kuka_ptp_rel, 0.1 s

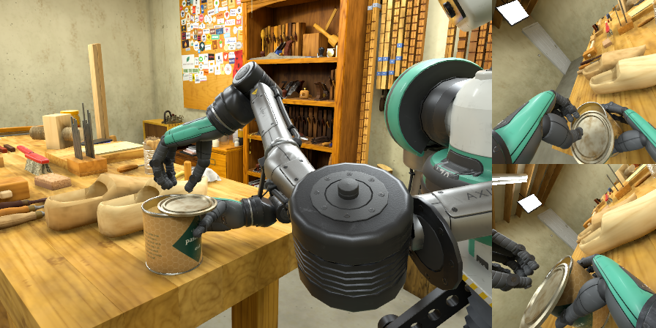R joints -3 11 -7 120 8 -24 88, 545 -134 73, 66 75 -10, 75 -66 0, 96, tips 15 -12 123, 21 105 124, 4 104 125, -13 104 121, -28 96 107. L joints 82 9 -68 96 32 -89 61, 532 -111 163, 21 -4 -98, -95 22 -21, 18, tips 15 -30 124, 21 -63 126, 4 -64 125, -12 -64 121, -28 -66 109. Torso joints 264. Camera 412 525 355, 0 -97 -24, -100 0 0

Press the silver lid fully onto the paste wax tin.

R: GRIP(86.7)
L: PTP_REL {A1 -0.20, A2 -0.87, A3 0.26, A4 -2.06, A5 1.06, A6 -0.06, A7 -0.63}
